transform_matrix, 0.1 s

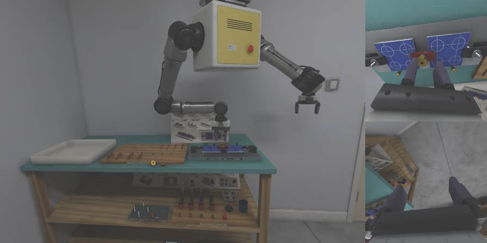R -119 -560 1037, 1 0 -100, -76 -65 -1, 94. L 26 13 929, 0 0 -100, 77 64 0, 37. Base. Camera -714 638 1228, 87 -45 -20, -47 -88 -4
right matrix: 0.648 -0.761 0.006 -0.119 -0.761 -0.648 0.003 -0.560 0.002 -0.007 -1.000 1.037; gripper: 0.094
left matrix: -0.636 0.772 -0.001 0.026 0.772 0.636 -0.002 0.013 0.000 -0.002 -1.000 0.929; gripper: 0.037
base: 0.000 0.000 0.000

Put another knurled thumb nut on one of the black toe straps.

right matrix: 0.647 -0.763 0.005 -0.119 -0.763 -0.647 0.005 -0.560 0.000 -0.007 -1.000 1.037
left matrix: -0.819 0.574 -0.001 0.030 0.574 0.819 -0.002 0.038 0.000 -0.002 -1.000 0.932; gripper: 0.044
